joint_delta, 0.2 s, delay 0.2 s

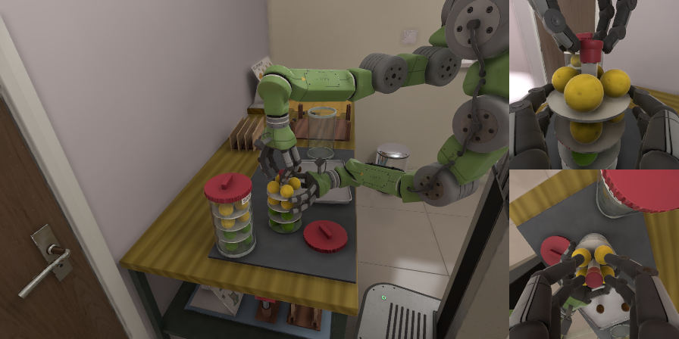R joints -46 37 42 20 138 123 -165, 485 222 210, 0 1 -100, 98 -20 0, 28, tips 18 -21 147, 18 23 147, -18 23 146, -18 -22 147. L joints -38 -17 24 67 59 101 -15, 484 200 128, 69 72 -3, 72 -69 0, 100, tips 18 52 147, 18 -64 145, -18 -71 147, -18 71 147. Torso joints 835. Base. Camera 184 861 632, 45 -74 -50, -88 -47 -8

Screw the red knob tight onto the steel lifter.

R511516451547490523783487t500507498i500491498m500492498r500507498 L500500500500500501501485t500483499i500522503m500500500r500499500
